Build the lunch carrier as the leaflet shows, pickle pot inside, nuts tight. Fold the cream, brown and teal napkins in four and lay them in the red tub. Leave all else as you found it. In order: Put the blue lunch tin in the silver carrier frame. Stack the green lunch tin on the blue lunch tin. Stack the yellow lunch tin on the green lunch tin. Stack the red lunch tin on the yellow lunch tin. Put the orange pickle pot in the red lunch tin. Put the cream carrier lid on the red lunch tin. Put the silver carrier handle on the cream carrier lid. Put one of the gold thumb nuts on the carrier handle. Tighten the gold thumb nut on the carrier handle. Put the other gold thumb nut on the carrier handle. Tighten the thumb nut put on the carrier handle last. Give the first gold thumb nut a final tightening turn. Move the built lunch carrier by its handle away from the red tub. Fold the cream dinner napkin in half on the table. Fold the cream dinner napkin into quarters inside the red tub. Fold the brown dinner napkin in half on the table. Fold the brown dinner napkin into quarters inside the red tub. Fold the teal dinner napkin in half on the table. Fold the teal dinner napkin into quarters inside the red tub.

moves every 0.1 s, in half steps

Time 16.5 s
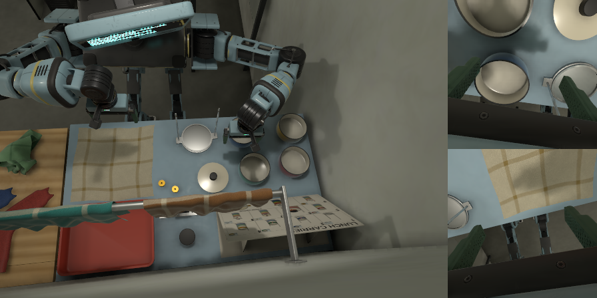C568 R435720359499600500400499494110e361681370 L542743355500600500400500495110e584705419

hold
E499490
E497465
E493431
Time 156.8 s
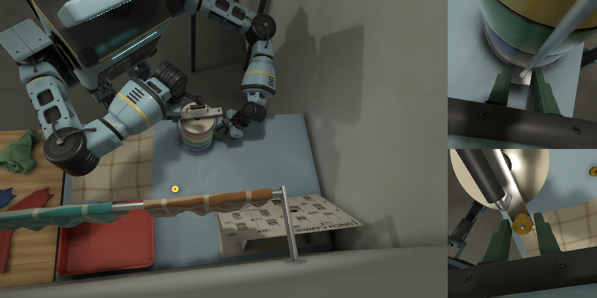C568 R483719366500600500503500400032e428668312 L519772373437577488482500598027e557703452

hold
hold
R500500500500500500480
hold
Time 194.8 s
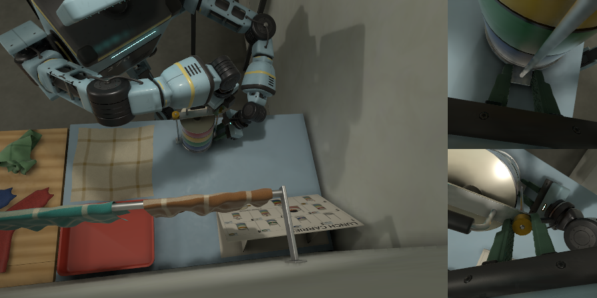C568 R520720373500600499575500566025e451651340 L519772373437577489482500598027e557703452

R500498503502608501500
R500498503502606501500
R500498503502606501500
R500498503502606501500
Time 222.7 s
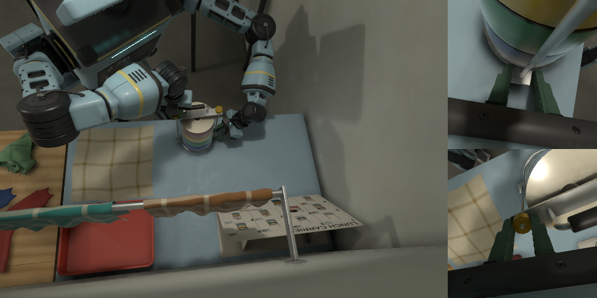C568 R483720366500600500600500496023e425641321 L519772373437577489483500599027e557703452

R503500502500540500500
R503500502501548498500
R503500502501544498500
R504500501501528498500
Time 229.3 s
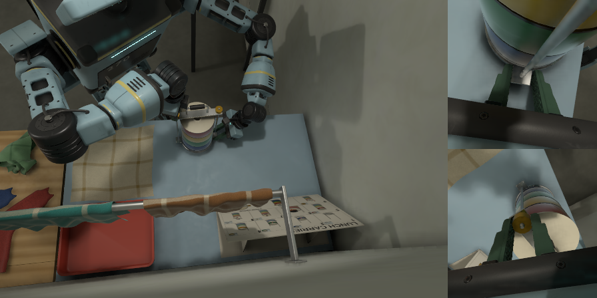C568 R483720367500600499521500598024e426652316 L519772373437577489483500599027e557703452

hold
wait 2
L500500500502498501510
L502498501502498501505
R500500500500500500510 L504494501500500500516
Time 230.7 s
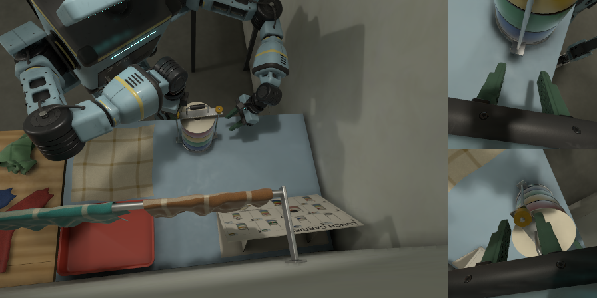C568 R483715367500600499521501598034e425649317 L534754380446582484474502597044e561693463

R500478500 L542438544501482480500e509444566
R500478500 L534436545503482480500
R499476502 L524434547505480478500
R499472502 L517430549506480477500
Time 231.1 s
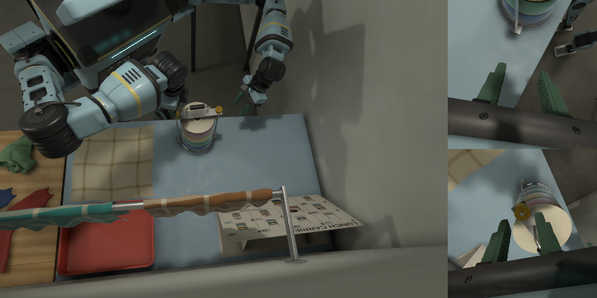C568 R483710367500600499521501598034e424647318 L541740390463590479461505592044e562681478

R497468500 L513430551507478478500
R497468500 L507430552509478479500
R497470498 L504428552509478479500e489462545
R495474496 L504428552507478478500e486464543
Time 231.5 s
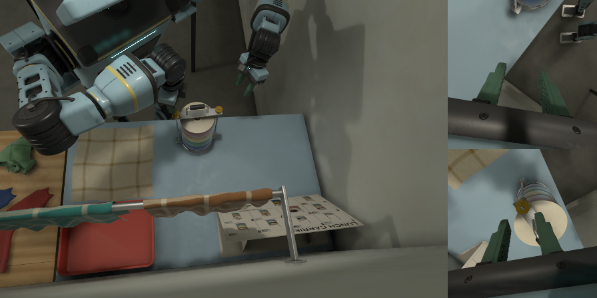C568 R482703366500600500521500598034e423644318 L542724402482596479446508584044e560673490

R491480493 L500430554509478479500e486470537
R487484490500500500503 L492434555509480482503e487472533
R484490488 L485436557509480482500
R483490486 L481432556508478483500
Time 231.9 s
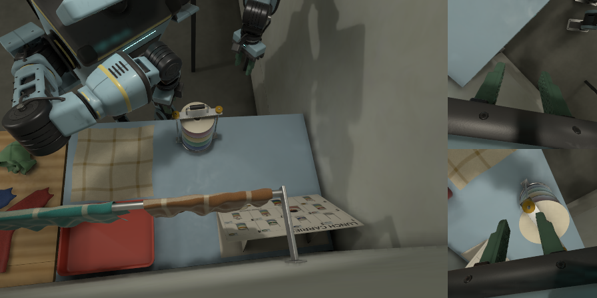C568 R480700364500600500521500598037e419643317 L540709414500599484435512575047e556667498

R480494487 L478438557510478487500
R483494486500500500503 L480444551509482489500
R489496488 L484456539507486491500
R492496494 L489470527505490494503
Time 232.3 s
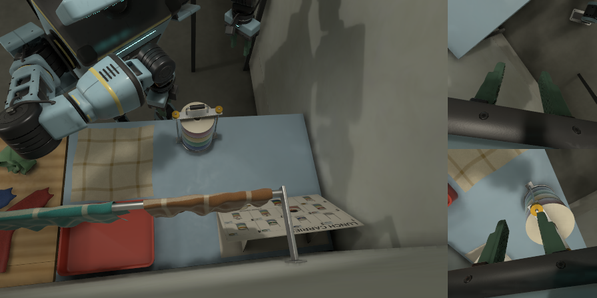C568 R476699361500600500521500598040e415643315 L536698424510599489426514566047e554663502

R495498496 L494486513
hold
L500500500
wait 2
L500500500501500498500
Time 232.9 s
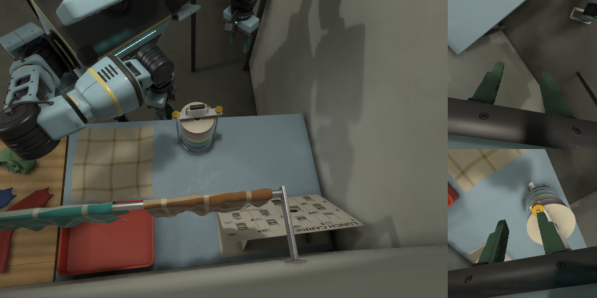C568 R476698361500600500521500598040e414643315 L536697426510599490426514566050e554663502

hold
hold
B500500497
B498501488
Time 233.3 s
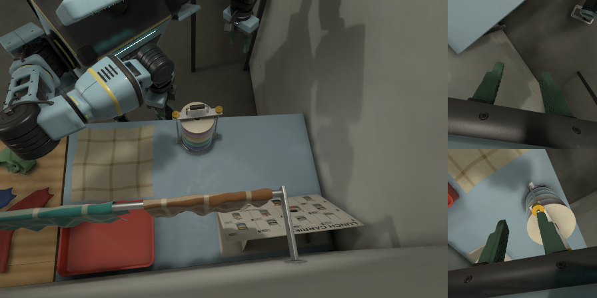C568 R476698361500600500522500598040e414643315 L536697425511599491426514566050e554663502

B496501476
B494502463
B493502452
B492503443
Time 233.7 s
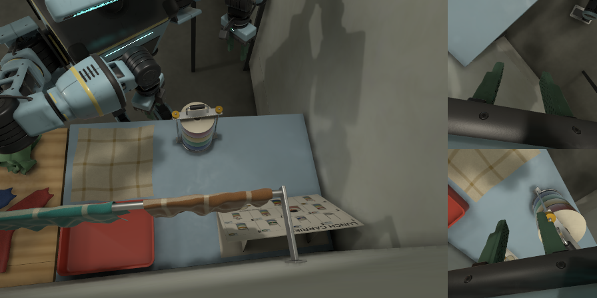C568 R466698358500600500532500595040e400643319 L533697416510599490434514573050e559663490

B491503436
L500500500 B490504430
B489504426
B489504424
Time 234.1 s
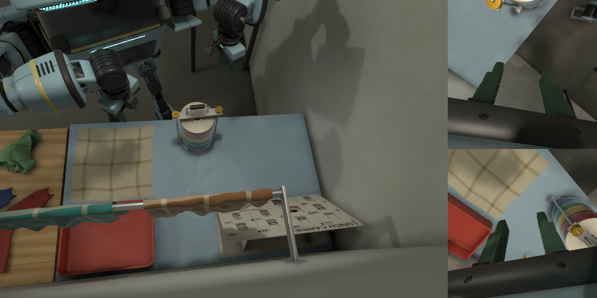C568 R446698355500600500551500586040e373643330 L524697397507599488450514586050e565663464

B489504426
B490504429
B491503435
B492503441
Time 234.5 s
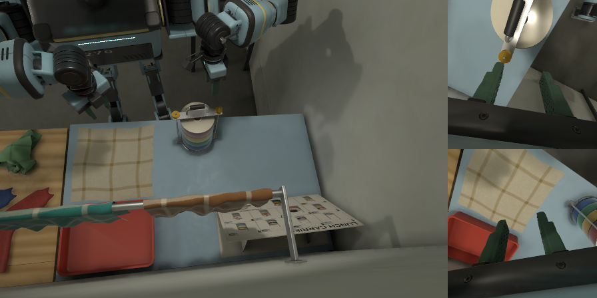C568 R426698356500600499568500573040e349643348 L510697381505599487470514594050e565662437

B493502451
B494502461
B496501473
B498501486
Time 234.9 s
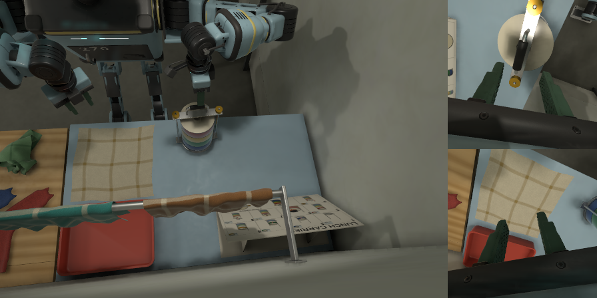C568 R414698359500600499577500564040e337643360 L501697373503599486482514597050e562662422

hold
hold
hold
hold
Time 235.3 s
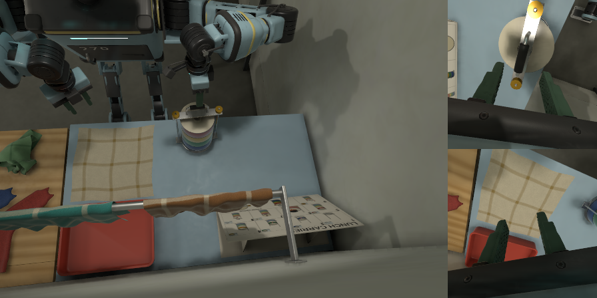C568 R414698359500600500577500564040e337643361 L501697372503599486483514597050e562663421

L500508500504500500500
L500518498506500502500
L498528496510500502500
L498534496514500502500
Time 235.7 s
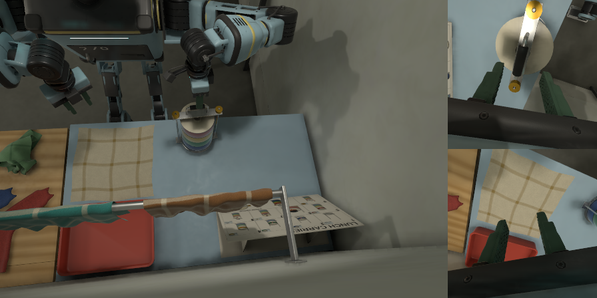C568 R414698359500600499577500564040e337643361 L501700372502600491482510598050e562664420

L498538494514500502500
L498538494512500502500
L500534496508500502500
L500530498
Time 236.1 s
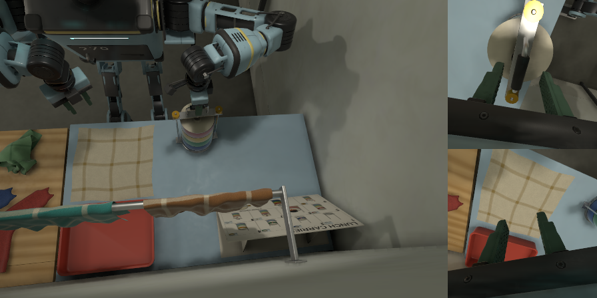C568 R414698359500600500577500563040e337643361 L500709371500600500482500598050e562666417

L500528498
L500524498
L500518498
L500512498
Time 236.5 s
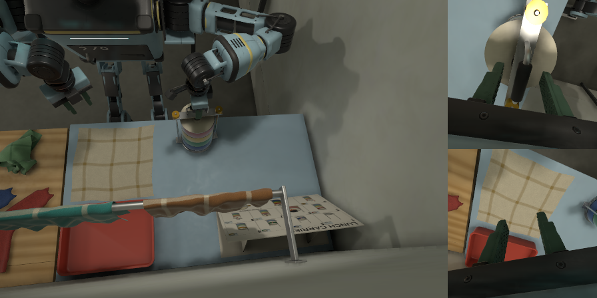C568 R414698359500600499577500564040e337643361 L500714370500600500483500598050e562668417

L500506500
hold
L500500500
hold
L500500500502500500460
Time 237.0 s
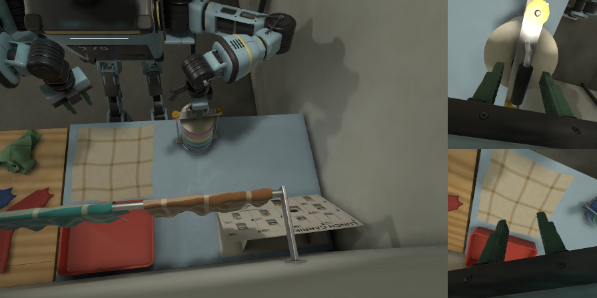C568 R414698359500600500577500563040e337643361 L500715370500600500482500598050e562668417

L500500500502500500460
L500500500500500500460
L500500500500500500465
hold
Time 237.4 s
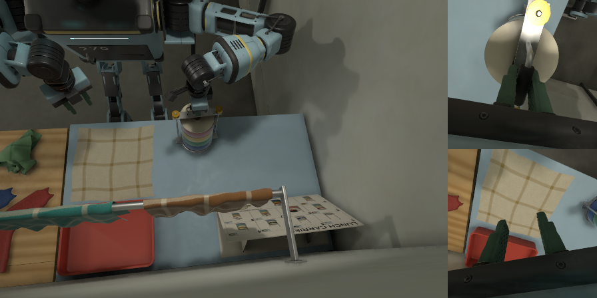C568 R414698359500600500577500563040e337643361 L501715370500600500482500598015e562668417

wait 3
L500498502
L500494502
L500492502
L500488502
L502482502
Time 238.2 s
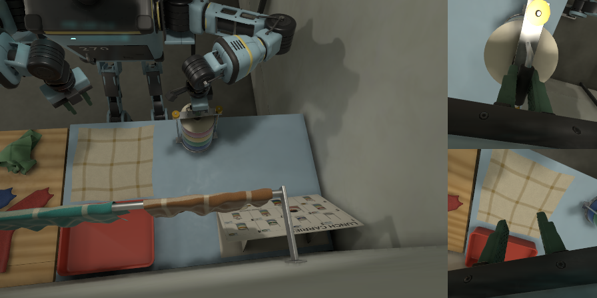C568 R414698359500600500577500564040e337643361 L501715370500600501483499598015e562669417

L504476500
L506470496
L508468496498500500500
L512460496
